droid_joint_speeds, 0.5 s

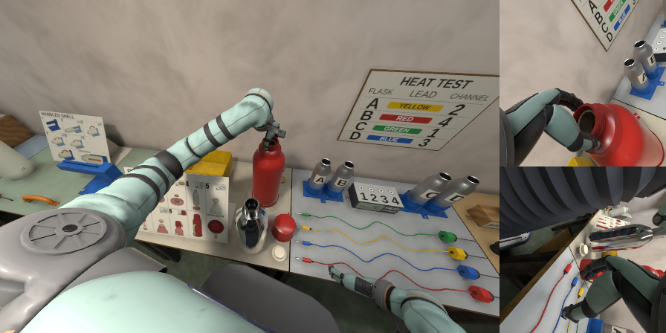R joints -4 58 -38 119 71 -38 -64, 288 -206 104, 48 4 -87, -8 100 0, 60, tips 12 3 104, 18 76 106, 4 76 106. L joints 51 36 -30 104 74 -115 80, 531 144 359, -1 0 -100, -99 10 1, 52, tips 11 -8 105, 19 -72 105, 3 -73 105. Torso joints 356. Base. Head 23 46. Camera 80 30 745, 61 27 -74, 39 -92 -1

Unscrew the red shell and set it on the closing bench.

[0.00, 0.00, 0.00, 0.01, 0.00, 0.00, 0.01, 0.25, 0.000, 0.000, 0.000, 0.000, 0.000, 0.000, 0.000, 0.000, 0.000, 0.16, -0.23, -0.14, -0.15, 0.22, -1.01, 1.57, 0.54, 0.003, 0.000, 0.000, 0.000, 0.000, 0.000, 0.000, 0.000, 0.000, -0.001, 0.000, 0.000, 0.000, 0.00, 0.00]
